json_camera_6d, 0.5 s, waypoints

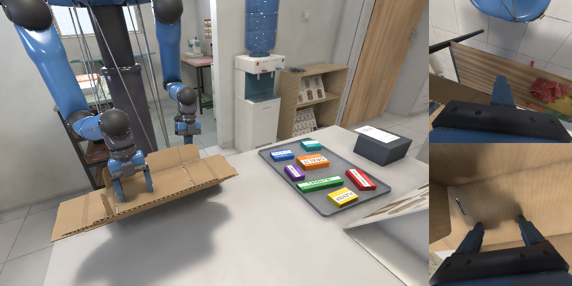R -241 151 632, 13 93 35, 91 -26 34, 75. L -106 38 832, 0 99 16, 89 -8 44, 0. Base. Camera 1234, -5 -86 -51
{"right": {"position": [-0.241, 0.151, 0.632], "rotation": [-0.403, -0.278, 0.872, 0.906, -0.255, 0.338], "gripper": 0.075}, "left": {"position": [-0.106, 0.038, 0.832], "rotation": [-0.447, -0.142, 0.883, 0.895, -0.077, 0.440], "gripper": 0.000}, "base": [0.000, 0.000, 0.000]}

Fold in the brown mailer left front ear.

{"right": {"position": [-0.241, 0.161, 0.638], "rotation": [-0.404, -0.280, 0.871, 0.906, -0.255, 0.338], "gripper": 0.075}, "left": {"position": [-0.089, 0.034, 0.811], "rotation": [-0.447, -0.149, 0.882, 0.894, -0.078, 0.441], "gripper": 0.000}, "base": [0.000, 0.000, 0.000]}
